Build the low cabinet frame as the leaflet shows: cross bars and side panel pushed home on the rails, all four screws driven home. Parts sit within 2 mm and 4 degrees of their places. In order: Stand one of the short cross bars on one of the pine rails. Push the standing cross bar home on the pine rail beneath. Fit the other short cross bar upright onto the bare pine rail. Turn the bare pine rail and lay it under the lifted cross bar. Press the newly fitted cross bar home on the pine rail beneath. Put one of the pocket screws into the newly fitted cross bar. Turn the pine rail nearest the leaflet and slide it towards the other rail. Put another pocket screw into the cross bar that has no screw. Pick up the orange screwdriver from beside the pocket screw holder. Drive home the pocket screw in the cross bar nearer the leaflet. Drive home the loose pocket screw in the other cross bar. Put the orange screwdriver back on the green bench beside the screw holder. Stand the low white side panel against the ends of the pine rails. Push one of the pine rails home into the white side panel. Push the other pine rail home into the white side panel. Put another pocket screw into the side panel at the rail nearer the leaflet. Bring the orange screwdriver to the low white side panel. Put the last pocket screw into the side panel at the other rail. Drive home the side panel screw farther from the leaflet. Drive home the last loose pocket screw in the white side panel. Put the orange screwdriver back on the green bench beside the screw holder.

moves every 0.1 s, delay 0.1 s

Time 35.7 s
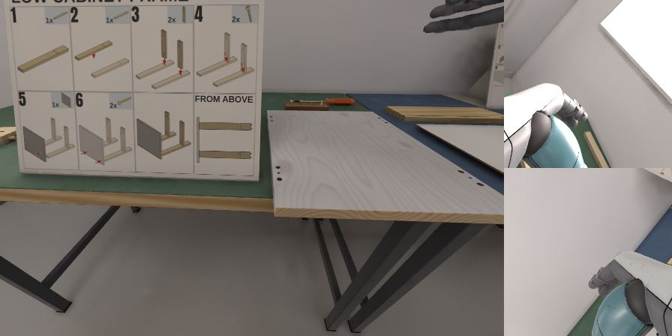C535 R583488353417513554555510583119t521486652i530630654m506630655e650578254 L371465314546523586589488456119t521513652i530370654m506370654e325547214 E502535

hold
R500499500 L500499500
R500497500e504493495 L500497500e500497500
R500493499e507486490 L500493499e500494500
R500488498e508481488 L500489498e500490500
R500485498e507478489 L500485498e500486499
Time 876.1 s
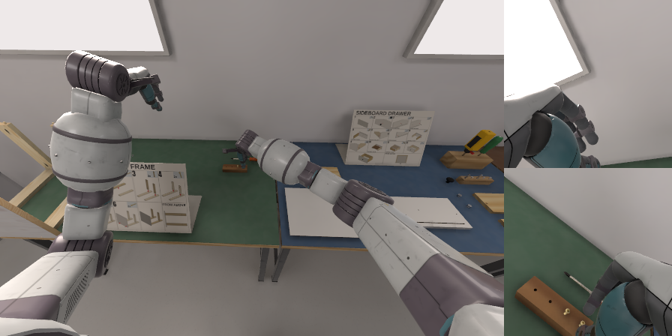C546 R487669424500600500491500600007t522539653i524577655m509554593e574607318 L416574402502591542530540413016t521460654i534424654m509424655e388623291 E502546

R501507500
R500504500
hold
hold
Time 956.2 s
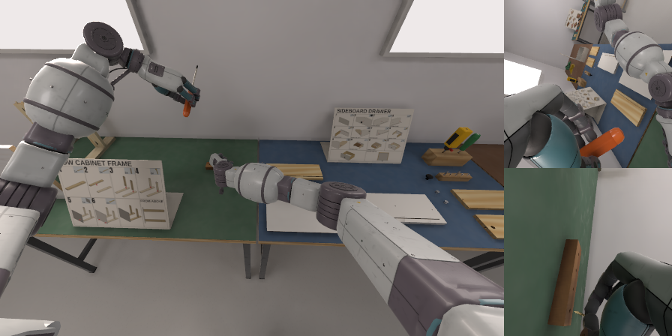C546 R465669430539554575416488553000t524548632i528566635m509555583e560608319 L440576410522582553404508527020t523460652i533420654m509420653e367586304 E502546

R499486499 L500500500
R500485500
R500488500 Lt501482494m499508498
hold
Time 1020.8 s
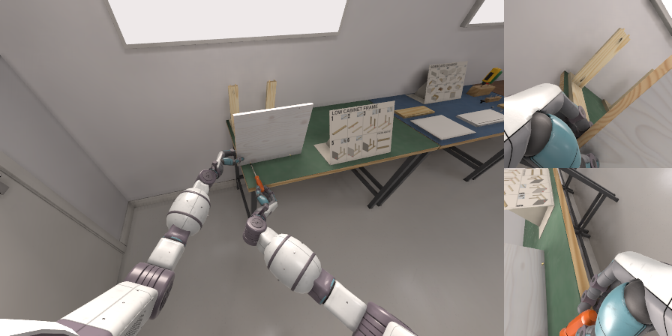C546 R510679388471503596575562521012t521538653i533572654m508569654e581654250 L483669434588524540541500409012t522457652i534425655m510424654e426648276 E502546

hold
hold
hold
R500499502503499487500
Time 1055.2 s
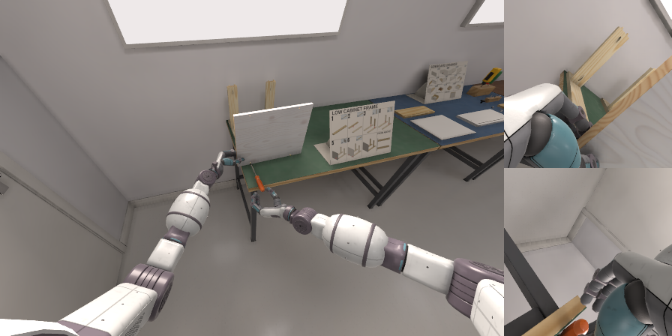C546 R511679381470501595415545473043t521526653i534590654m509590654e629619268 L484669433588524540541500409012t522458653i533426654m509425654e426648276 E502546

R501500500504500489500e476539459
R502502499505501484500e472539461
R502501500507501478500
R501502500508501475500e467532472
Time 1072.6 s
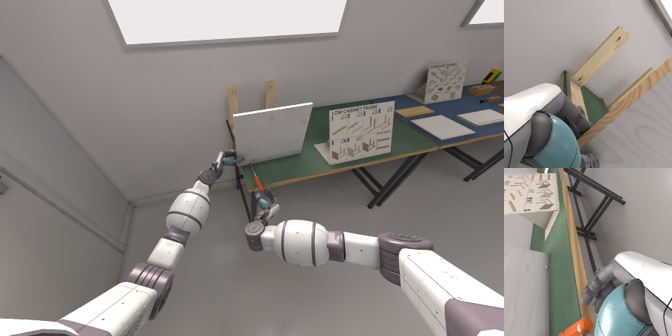C546 R512679384470501595586543527044t521526654i533590655m509590655e598627291 L484669434588524540541500409012t521458653i533426654m509425654e426648276 E502546

R496502509514501456500
R498502505508501476500
R500501502
hold
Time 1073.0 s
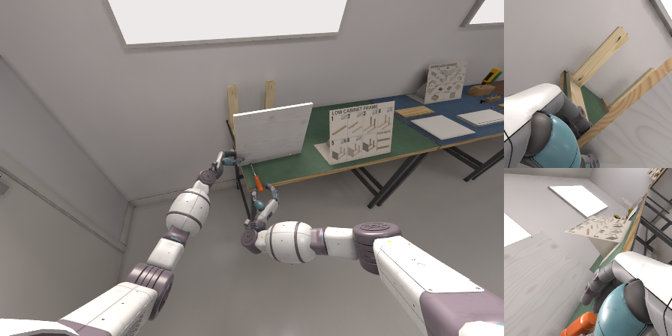C546 R510679388471500596594483529044t521526654i533590655m509590655e586626297 L484669433588524540541500409012t521458653i533426654m509425654e426648276 E502546

hold
R500501500
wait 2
R500501500
hold
Lt502476491m499514494
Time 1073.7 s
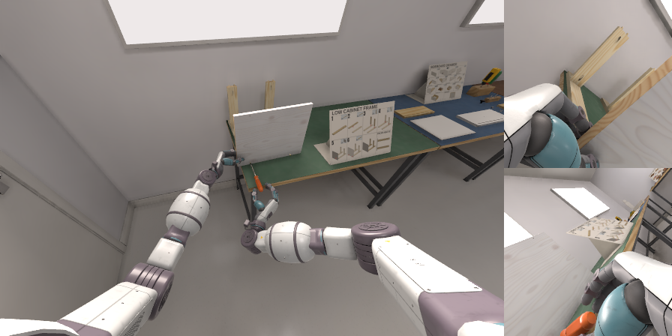C546 R510680388471500596594482529044t521526654i533590655m509590655e586627297 L483669434588524540541500409012t521458653i533426654m509425654e425648276 E502546

hold
R501500500
Rt501504500i500498500m500497500
R499500501i501500500m500499499
R497501502t501509499i500498500m500497499
Rt500502500
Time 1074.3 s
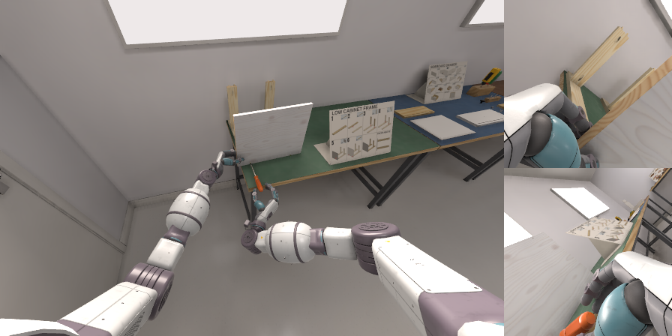C546 R510680388471500596594482529040t521528654i534589655m509588655e586627297 L483669434588524540541500409012t521458653i533426654m509425654e425648276 E502546

Rt500504500i500495500m500496500
Rt500503500i500495500m500496500
Rt500504500i500495500m500496500
Rt500504500i500495500m500496500
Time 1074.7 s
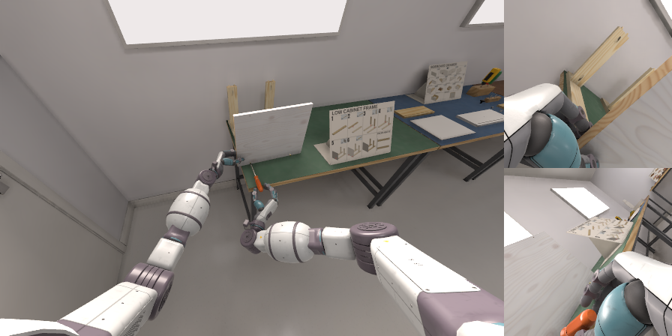C546 R510680388471500596594483529032t522533653i534586655m509585654e585627297 L483669434588524540541500409012t521458653i533426654m509425654e426648276 E502546

Rt500504500i500495500m500496500
Rt499504500i500495500m500496500
Rt499504500i500495500m500496500
Rt500504500i500495500m501496500
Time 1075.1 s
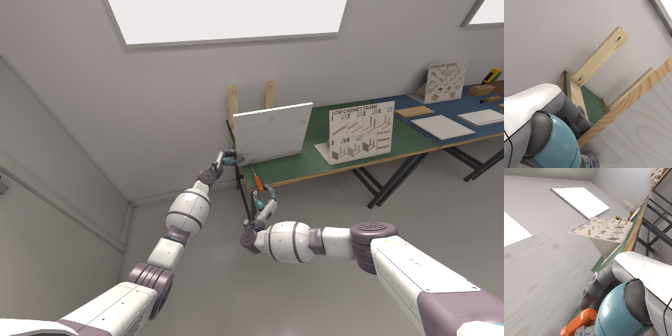C546 R510680388471500596594482529022t522538653i534580655m509580654e585627297 L483669434588524540541500409012t521458653i533426654m509425654e426648276 E502546

Rt500499500i500499500m501496501
R500500500m500496500
Rm500495500
Rm500494500
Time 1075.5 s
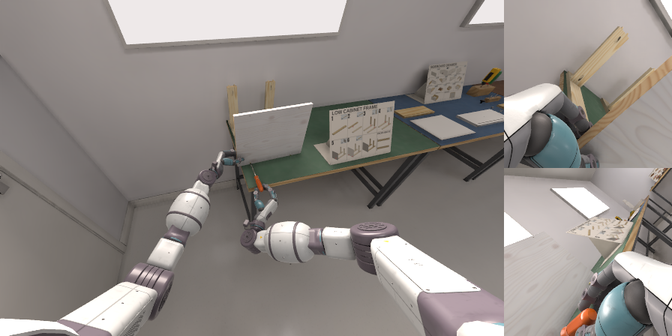C546 R510680388471500596594483529019t521537654i534578655m509575655e585627297 L483669434588524540541500409012t521458653i533426654m509425654e426648276 E502546

Rt500501500m500495500
Rt500504499i500498499m500499499
Rt501514496i499494498m499496497
Rt502520494i499491497m499494496
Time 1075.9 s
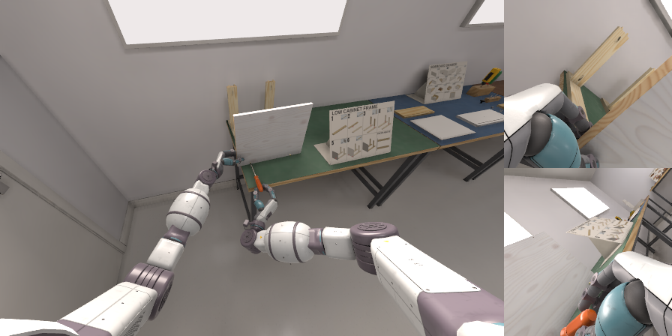C546 R510680388471500596594482529017t521537654i534578655m509571655e585627297 L483669434588524540541500409012t521458653i533426654m509425654e426648276 E502546

Rt502521493i498491497m499492496
R501500498t503520494i498489497m499491496
R501500496
R502499492
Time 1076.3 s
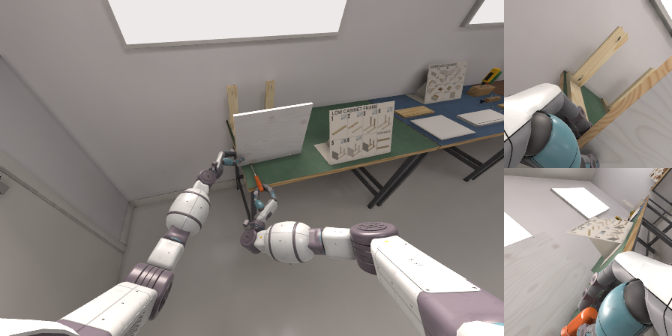C546 R510680388471500596594483529012t520541652i533577654m508570653e585627297 L483669434588524540541500409012t521458653i533426654m509425654e426648276 E502546

R503498491m500493497
R503498493
hold
hold
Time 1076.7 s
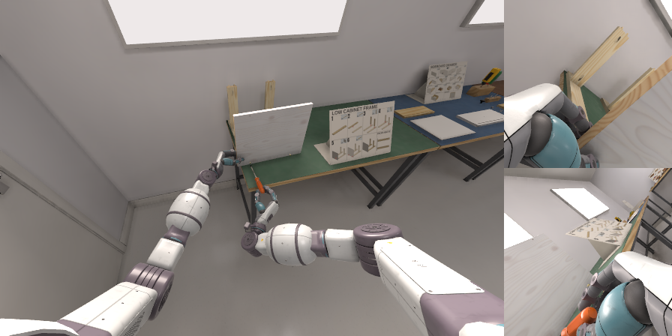C546 R511680385471500596594483529012t521541653i534577655m508570653e587627296 L483669434588524540541500409012t521458653i533426654m509425654e425648276 E502546

hold
R500500500
hold
hold
R500499500
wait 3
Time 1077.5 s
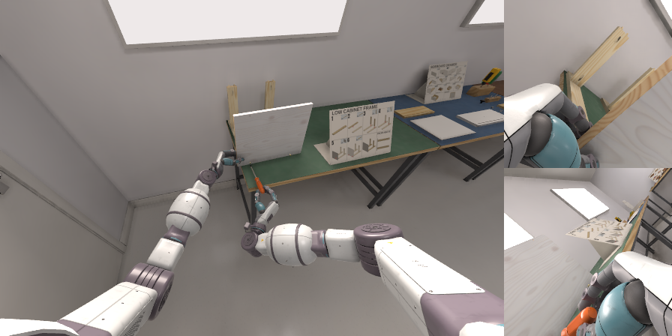C546 R511679385471500596594483529012t521541653i534577655m508570653e587627296 L483669434588524540541500409012t521458653i533426654m509425654e426648276 E502546

R501497498501500501500 Lt502481494i498513496m500510496
R504494496503500501500 Lt500494499i500504499m500504499
R518493498503500501500 Lt500501500i500499500m499500500
R533495502503500500500 L500500499m499499500
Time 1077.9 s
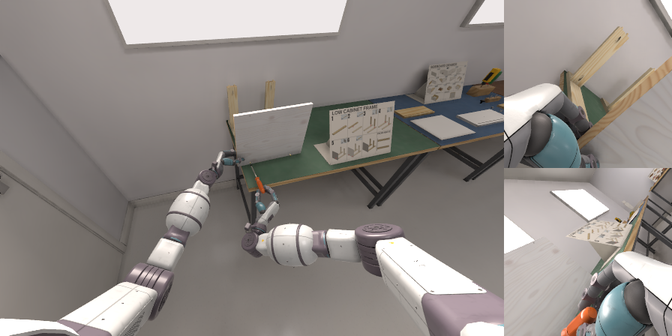C546 R512678384471497596594483528012t521541653i534577655m508570653e588627296 L483669434588524540541500409013t522459653i533426655m509425655e426648276 E502546

R542496508t503522492i498486495m500492496 L491497495t500501499
R541499510t503524492i498485495m500490496e527487499 L480492491i500500499m500499499
R540499512t504527490i497484494m499489495 L468480488500503500500t500503500i500498499m500498499
R539500511i497484494m499489495 L465467489501506500500t500507501i500494500m501494499
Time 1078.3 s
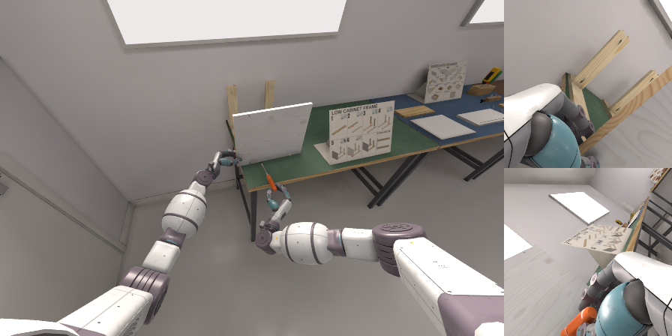C546 R527676386471496596594482528012t521541653i534577654m509570654e598623294 L478667431588525540541500409018t522460652i534422655m508421655e422648274 E502546

R540499512 L469453495502509500500t500510501i499490500m501491500
R540500512 L479447500501511501500t500512500i500488500m501489500
R540501512500500501500 L486444504501512502500t500509500i500491500m500492500
R541501512 L489443505500511504500t500506500
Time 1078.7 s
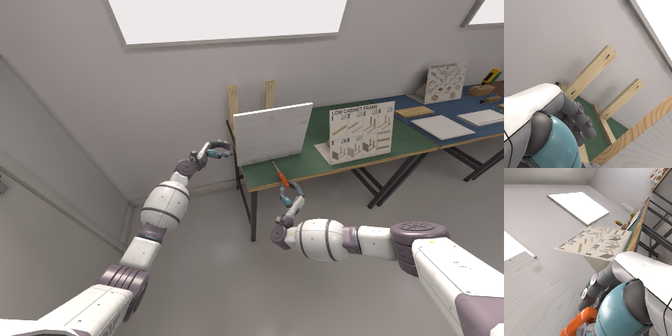C546 R543676392471496596594482528011t521541653i534577654m508570654e608618293 L468649429592525529530502405039t521471653i533412654m509412654e410645275 E502546

R541500512500500500500e519487497 L491443504500510505500
R539500512e517486498 L493441504500509507500
R539501513 L497441505500508509500
R538505512498500500500 L501441506499508511500
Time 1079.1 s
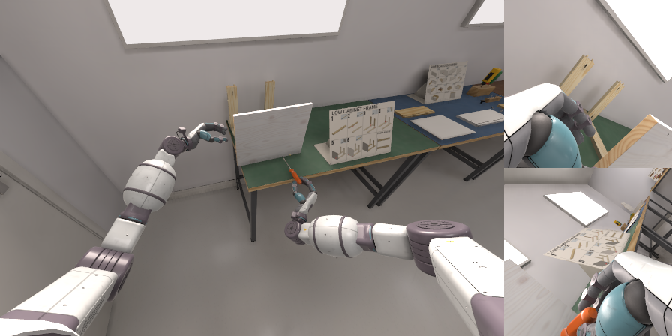C546 R559676397470495595594483528011t521541653i534577654m508570654e615613292 L465626431593532517517504401046t521475653i533409655m509409654e399635284 E502546

R531508511 L507443506498507512500
R522508509498500499500 L513442507498505514500
R511506505 L521446508498504516500
R505502502 L528449509498503518500
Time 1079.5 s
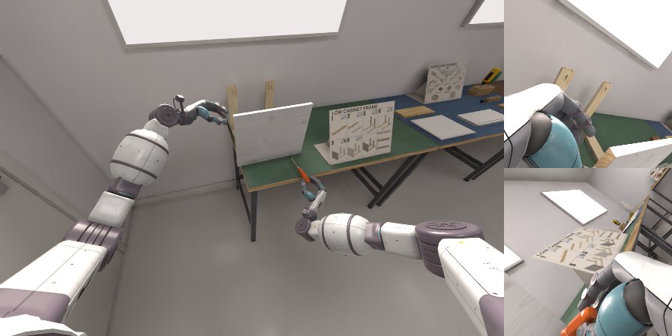C546 R570679401470497595594482529011t521541653i534577654m508570654e619611290 L468604433587549509508503400046t521475653i533409655m509409654e392621296 E502546

R500500500499501500500 L537455511498502519500
L544461512497500520500
L550470512497499520500
L553476513498498519500
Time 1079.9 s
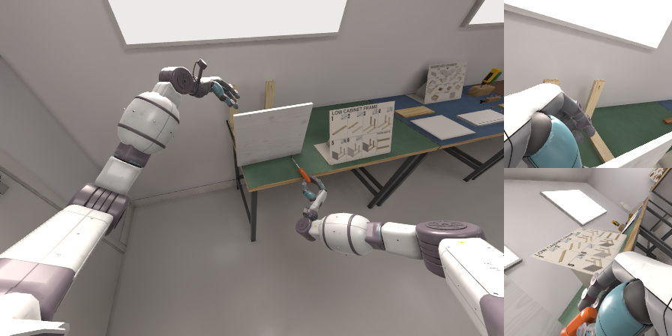C546 R571679401471498596594482528011t521541653i534577654m508570654e619611290 L483588437572570505505501400046t521475653i533409655m509409654e396605314 E502546

L556484513498497517500
L557491513498496516500
L558497512499496514500
L558502512499495513500e549474523
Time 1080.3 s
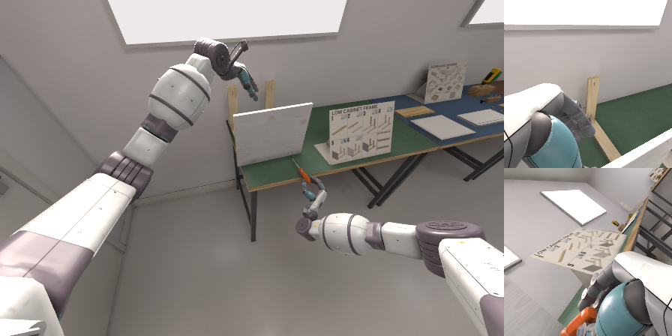C546 R571680401471498596594482528011t521541653i534577654m508570654e619611290 L504583442554584505509500400046t521475653i533409655m509409654e413591329 E502546

L557507513499494511500e550476520
L556511513499494510500e553478516
L555517512499494508500e555483511
L555519512499493507500e556485507
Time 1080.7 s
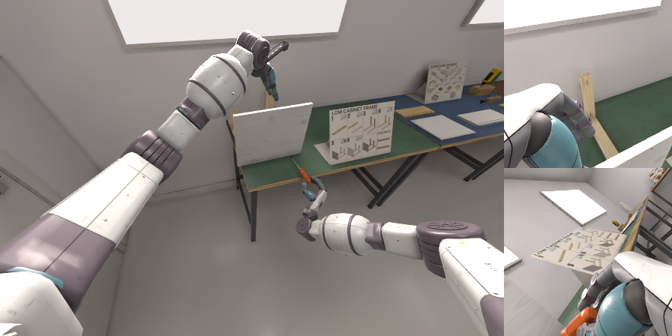C546 R571680401471498596594482528011t521541653i534577654m508570654e619611290 L526586447540591506516499401046t521475653i533409655m509409654e433581337 E502546

L553523512500493505500e556487504
L549527511500493503500e553489501
L539526509500494502500e538487500
L527522506500496501500e522485501
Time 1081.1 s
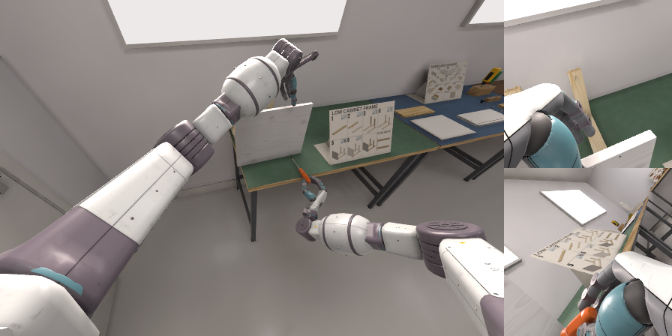C546 R571679401471498596594482528011t521541653i534577654m508570654e619611290 L546595452533594508526499403046t521475653i533409655m509409654e455575339 E502546

L513516503e508491501
hold
hold
hold
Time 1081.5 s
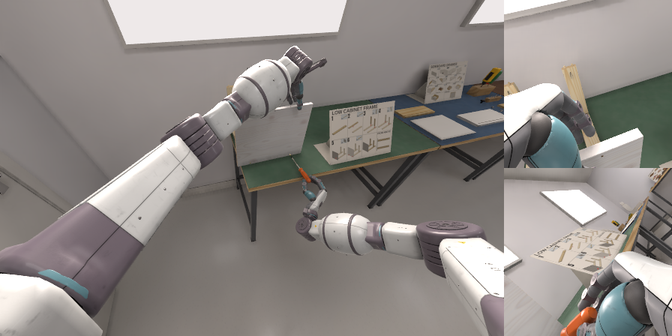C546 R571679401471498596594482528011t521541653i534577654m508570654e619611290 L551599453532594509528500404046t521475653i533409655m509409654e462570339 E502546

hold
Ri497483494
L500501501
R499500501 L500506501500499500500
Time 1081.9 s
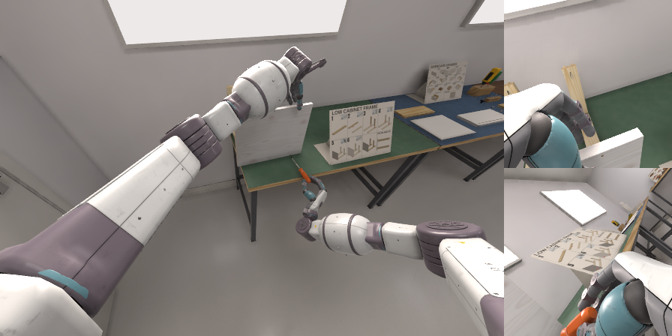C546 R571679401471498596594482528011t521541653i533577654m508570654e619611290 L551600453533594509528500404046t521475653i533409655m509409654e461570339 E502546

R499501503500501500500 L501511501t500498500i500502500m500501500e499499500
R498501504 L501515501t500496500i500501500e497498501
R498501504499502500500 L500513502t500492499i500503499m500502499e497497501
L501512502t500497500i500502500m500502500e499498500
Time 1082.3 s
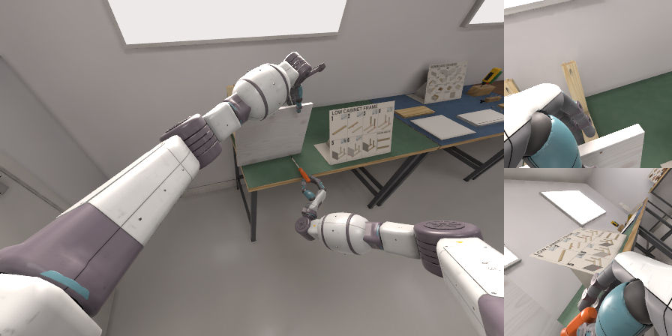C546 R571680402472498596595482528011t521541653i533577654m508570654e618612291 L551604454532594510529500404043t521473653i533410655m509410654e461570340 E502546

R499500502 L501510501t500497500i500504500m500504500e499498500
L501507501e499499500
L501504500i500504500m500504500
Lt500497500i500501500m500501500
